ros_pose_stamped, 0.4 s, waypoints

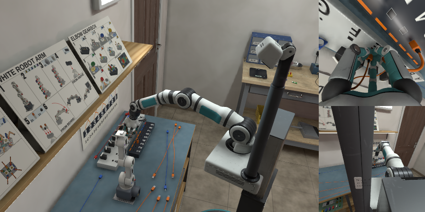R 820 12 64, 20 8 -98, -9 99 6, 12, tips 0 -13 145, 10 -4 144, 6 9 144, -6 17 146, -13 -9 146. Base. Camera -169 1238 1289, 44 -72 -53, -84 -55 5
pose: {position: {x: 0.8196, y: 0.0119, z: 0.0639}, orientation: {x: -0.043, y: 0.993, z: 0.036, w: 0.103}}
gripper: {position: 0.0118}
thumb: {thumb_x: 0.0000, thumb_y: -0.0133, thumb_z: 0.1446}
index: {index_x: 0.0100, index_y: -0.0037, index_z: 0.1436}
middle: {middle_x: 0.0056, middle_y: 0.0089, middle_z: 0.1437}
ring: {ring_x: -0.0062, ring_y: 0.0167, ring_z: 0.1460}
little: {little_x: -0.0128, little_y: -0.0088, little_z: 0.1461}
base: {forward: 0.0000, left: 0.0000, turn_left: 0.000}

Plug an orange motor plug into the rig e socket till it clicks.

pose: {position: {x: 0.8187, y: 0.0115, z: 0.0635}, orientation: {x: -0.044, y: 0.993, z: 0.036, w: 0.102}}
gripper: {position: 0.0201}
thumb: {thumb_x: 0.0000, thumb_y: -0.0204, thumb_z: 0.1468}
index: {index_x: 0.0191, index_y: -0.0057, index_z: 0.1466}
middle: {middle_x: 0.0117, middle_y: 0.0160, middle_z: 0.1467}
ring: {ring_x: -0.0099, ring_y: 0.0169, ring_z: 0.1468}
little: {little_x: -0.0186, little_y: -0.0078, little_z: 0.1469}
base: {forward: -0.0002, left: -0.0002, turn_left: 0.000}
